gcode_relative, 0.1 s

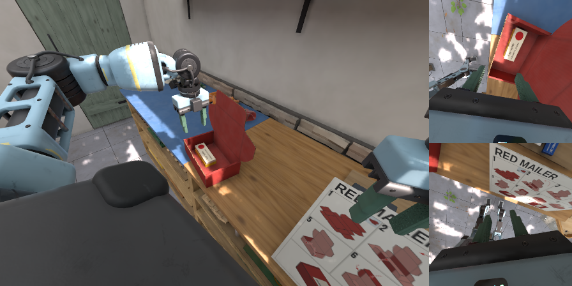R 390 -44 347, 0 1 -100, 42 -91 -1, 40. L 465 442 234, 1 -4 -100, 98 -22 2, 66. Base. Head 43 41. Camera 158 57 576, 55 51 -66, 68 -73 0

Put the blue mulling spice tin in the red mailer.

T2 G91 G1 X-14.7 Y-8.4 Z16.6 A0.7 B0.0 C2.5 S66.2
